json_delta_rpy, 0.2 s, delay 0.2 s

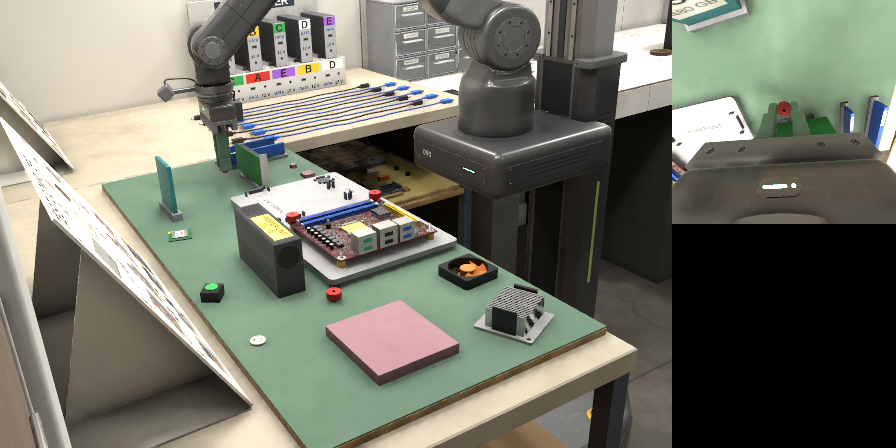R 550 -205 66, 0 0 -100, -15 -99 0, 19. Base. Camera 967 997 483, -43 -80 -41, -87 50 -6

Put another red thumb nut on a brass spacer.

{"arm": {"position": {"x": -15.2, "y": 42.5, "z": 4.3}, "rotation": {"roll": -0.2, "pitch": -0.1, "yaw": 14.1}, "grip": 0.00}}
